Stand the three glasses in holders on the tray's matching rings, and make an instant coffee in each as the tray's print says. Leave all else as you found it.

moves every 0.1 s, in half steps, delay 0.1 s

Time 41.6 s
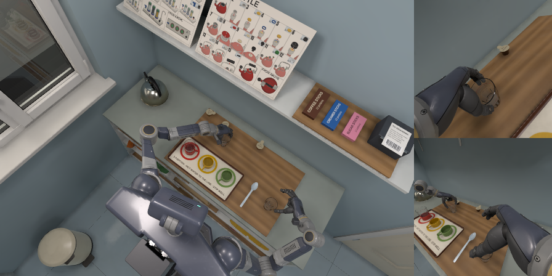C565 R615819313445575536540486590090t516494624i524599625m506599625r490540566l479539559e594842237 L556865417516598490416508446061t515491625i523415626m506415625r490460564l479461557e450802391

Lr500500497
Lr500500497l500500498
Lt500483499i499507500r500500497l500500498
R498502499499500497500i500501500m500502500 L498492499
R498526504495500487500e494504495 L497468496r500499497l500499498
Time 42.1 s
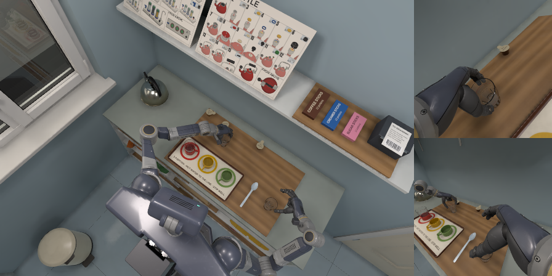C565 R615819313445576536540486590091t516494624i524599625m506599625r490540566l479539559e594842237 L556865417516598490416508446061t515492624i524416625m507416625r490460559l479460553e450802391

R500556509488498474500e486512493 L495444493
R501580512482498464500e479520498 L481432475
R499592515480498459500e470528501 L464436451m500509499r499499499l500499499
R499588515481498462500e469528500 L447460430
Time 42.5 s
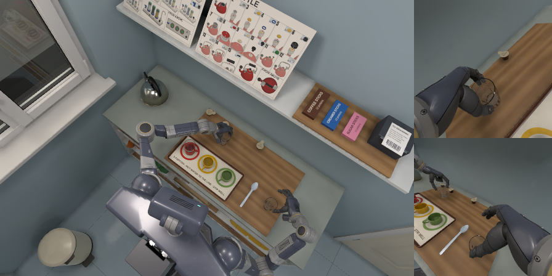C565 R617834315462589527537488592092t516494624i524600625m506601625r490540566l479539559e591845236 L553853413517598490416509446061t515492625i524416626m507416625r490459557l479459552e447796391

R498576513483498465500 L438486417
R500558509486498473500 L435498413t501483499r500498499e440490482
R499540506491500482500 L438498417e445494480
R498520504496500489500 L447500425e451496481
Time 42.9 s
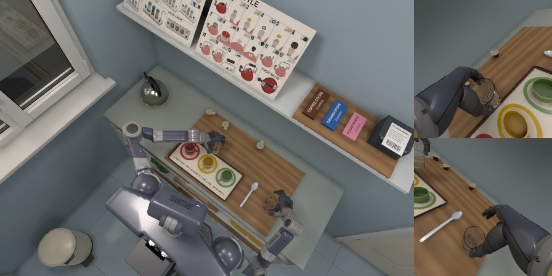C565 R618849317484598515533491594092t516494624i524600625m506601625r490540566l479539559e584850236 L540850395517598491417509446061t515492625i524416626m507416625r490458556l478458551e433791388

R500506500 L455500436e460498483
L467500453
L478500467
L489500481
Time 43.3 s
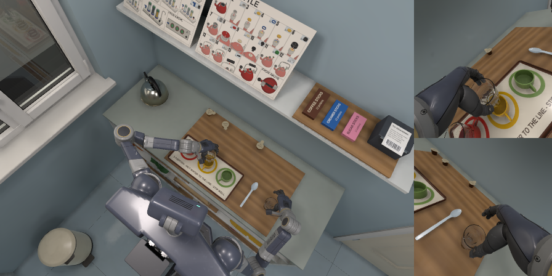C565 R618851317487598514532491594092t516494624i524600625m506601625r490540566l479539559e583851236 L531850383517598490417509446061t515492625i524416626m507416625r490457556l478458551e423791384

L495498493
L498498499
hold
hold
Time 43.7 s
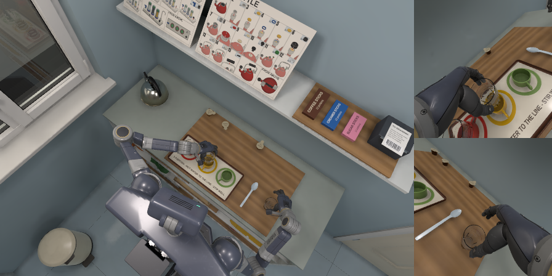C565 R618851317487598514532491594092t516494624i524600625m506601625r490540566l479539559e583851236 L530850382517598490416509446061t515492625i524416626m507416625r490457556l478458551e422791383

hold
hold
R497498496
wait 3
L499512497
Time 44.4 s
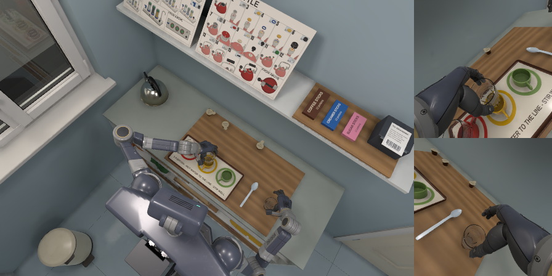C565 R618851317487598514532491594092t516494624i524600625m506601625r490540566l479539559e583851236 L530850382516598490416508446061t515492625i524416626m507416625r490457556l478458551e422791383

L497526496
L496534498
L498536499
L498534499e504522500
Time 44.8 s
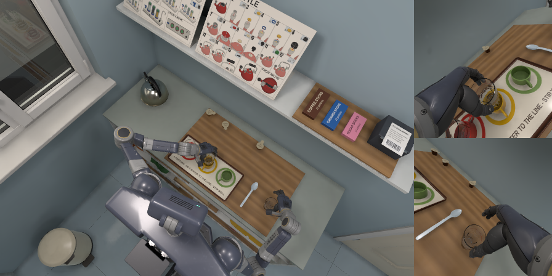C565 R618851317487598514532491594092t516494624i524600625m506601625r490540566l479539559e583851236 L530855382516598490416508446061t515492625i524416626m507416625r490457556l478458551e422796383

L499528497e506516501
L499522497
L499516497
hold
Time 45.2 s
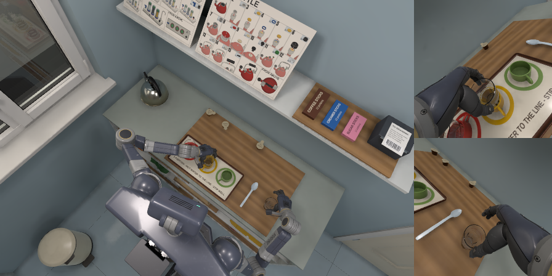C565 R618851317487598514532491594092t516494624i524600625m506601625r490540566l479539559e583851236 L530862382517598490416509446061t515492625i524416626m507416625r490457556l478458551e422800383

hold
R498518499
R496536498
R496544498497500501500
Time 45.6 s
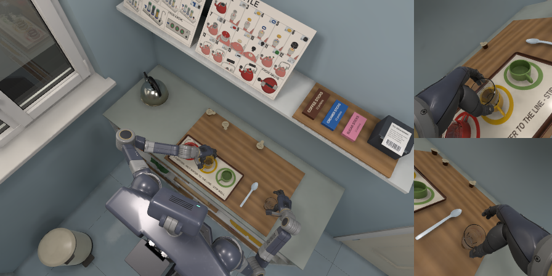C565 R618853317487598514532491594092t516494624i524600625m506601625r490540566l479539559e582852236 L530863381517598490416509446060t515492625i524416626m507416625r490457556l478458551e422801383

R496544498 L498500499
R498538499500500500500
R498528499
R498516499
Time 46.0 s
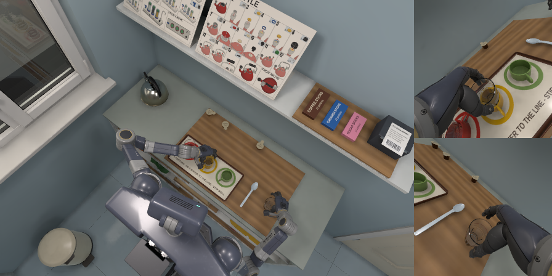C565 R617862317486598513532492594092t516494624i524600625m506601625r490540566l479539559e576856237 L530863382516598490416508446061t516492625i524416626m507416625r490457556l478458551e422801383

hold
hold
hold
Rt499508500i500490500m500491500
Rt499512500i500487500m500488500
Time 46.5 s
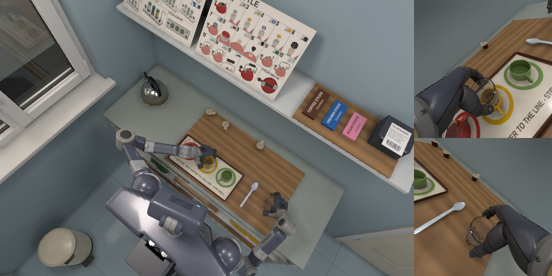C565 R617865317486598513532492594092t516494624i524600625m506601625r490540566l479539559e574857237 L530863382516598490416508446060t516492625i524416626m507416625r490457556l478458551e422801383

Rt500511500i500487500m500488500
Rt500510499i500487500m500488500
Rt500511500i500489500m500488500
Rt500501500i500499500m500497500
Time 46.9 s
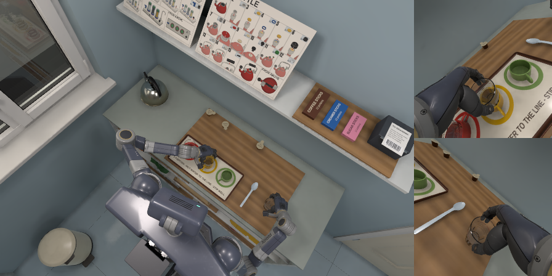C565 R617865317486598513532492594064t515506624i524584625m506585625r490540566l479539559e574857237 L530863382516598490416508446060t516492625i524416626m507416625r490457556l478458551e422801383

R499498497t501507500i499498500m500501500r500500499l500500499
Rt501515500i499495500m500498499r500500497l501500498
Rt501520499i499492500m500494499l501500497
Rt501517499r500500497
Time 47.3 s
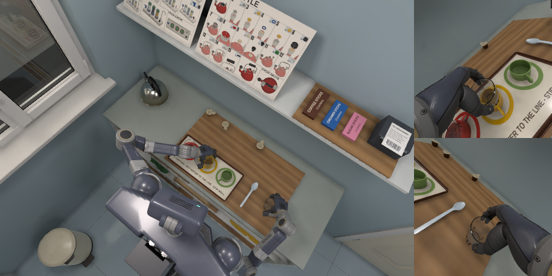C565 R617865317486598513532492594062t515508625i524585625m506585625r490540564l479539558e574857237 L530863382516598490416508446060t516492625i524416626m507416625r490457556l478458551e422801383

Rt501518498i499488499m500491498r500500497l501500497
hold
Rr500500497l500500498
Ri499490499m500492499r500500497l500500498
hold
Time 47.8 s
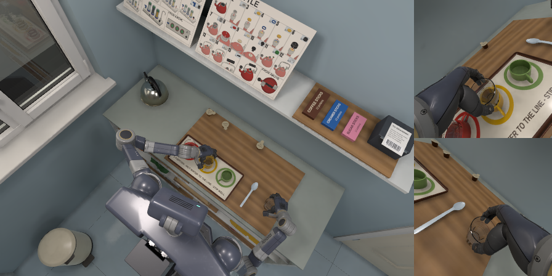C565 R617865317486598513532492594061t515508624i524584625m506584625r490540560l479539554e574857237 L530863382516598490416508446060t516492625i524416626m507416625r490457556l478458551e422801383

R497482501r500501498l500501498 Lt501491500i499504500m500505500
R494456504 Lt500499500i500501500m500501500
R477440515 Lt500502500i500498500m500499500
R448442535r499501499l500501499e532482511 Lt500503500i500497500m500497500
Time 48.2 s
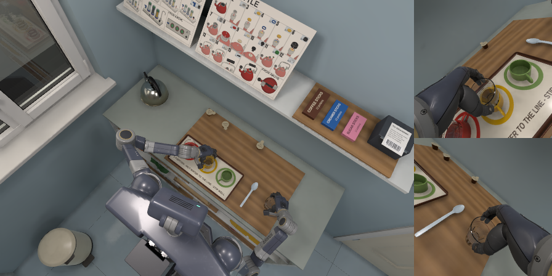C565 R616859318486598513532492594061t515508624i524584625m506584625r491541558l479540552e577855237 L530863382516598490416508446062t516493625i524415626m507415625r490457556l478458551e422801383

R425458553e523490520 Lt500503500i500496500m500496500
R413478560e512500530 L498500499t500507500i500492500m500491500r500501502l500501501
R409492563m500493499r500501499l500501499e505504536 L498492499t499512500i500487500m500487500r500503503l500501504
R409496563e507502541 L498476499r500502506l500501503
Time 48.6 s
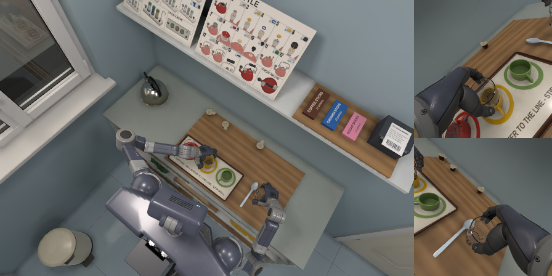C565 R600851330486598513532492594061t515508624i524584625m506584625r490541557l478541551e582853241 L530863382516598490416508446075t516498625i524408626m507408625r490458557l478459552e422801383

R409496565e510498547 L492458503498500499500r500501504l501501505
R410494565e513492555 L482442509495500496500l500500503
R411494564e515490561 L468432520489500490500r500500502l500500503
R410494561e512488566 L449428533483498485500r500500502l500500502
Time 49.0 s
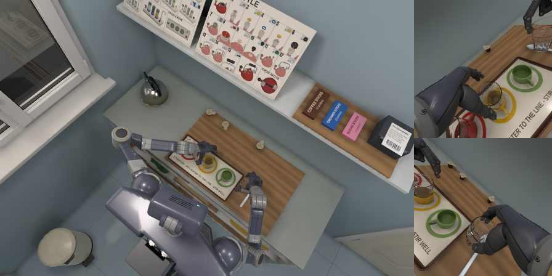C565 R580851345486598513532492594061t515508624i524584625m506584625r490542556l478541551e584853252 L528853383519597487417509446092t515507625i524400626m507400625r490459562l478460557e419794382

R417496557e510484567 L434426544478496481500r500500502e421488437
R427496549e506484561 L430426548477498480500r500500502
R443496539 L428428547475500479500r500500502l501500501
R459496529 L431428546475500479500r500500502
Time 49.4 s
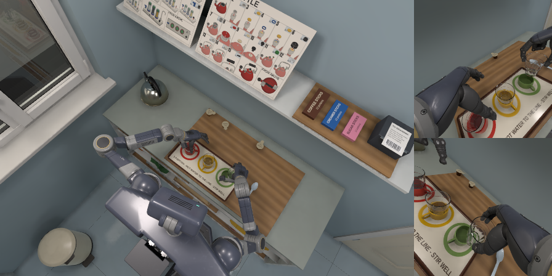C565 R562850357486598513532492594061t515508624i524584625m506584625r490542556l478541551e586849267 L514836394532591473419511442092t515507625i524400626m507400625r490459564l478460558e403790369

R477498515 L435434542477500480500l500501501
R491498505t500518498r500501500 L443444535480500481500l500501501e486526478
L456454526485498486500e495508491
L469466518488498492500
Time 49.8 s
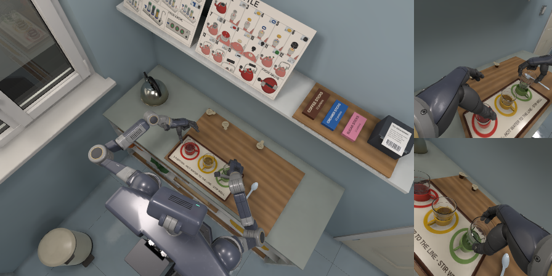C565 R558850361486598513532492594061t515508624i524584625m506584625r490543556l478541551e586848273 L500822403546579459422514439092t515507625i524400626m507400625r490460566l478461560e397800361

L481478511494500495500
L491490505
hold
hold
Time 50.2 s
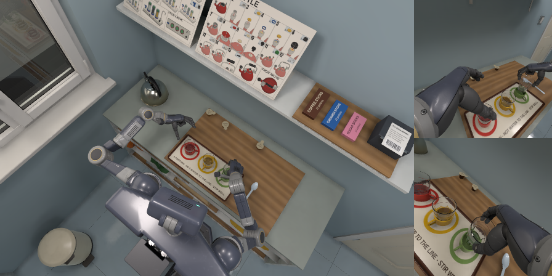C565 R558850361486598513532492594061t515508624i524584625m506584625r490543556l478541551e586848273 L497818405548576456422514438092t515507625i524400626m507400625r490460566l478461560e396801360

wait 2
L502498496
R502498496 L504498495
hold
R502498496
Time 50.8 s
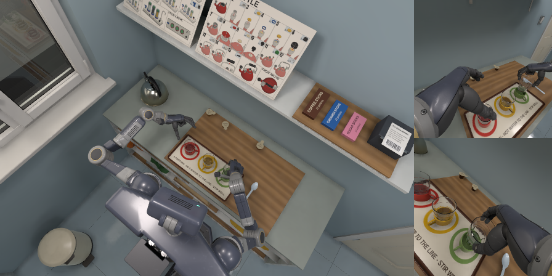C565 R558850361486598513532492594061t515508624i524584625m506584625r490543556l478541551e586848273 L497818405548576456422514438092t515507625i524400626m507400625r490460566l478461560e396801360

hold
hold
R497512496
R497526496
R499534497
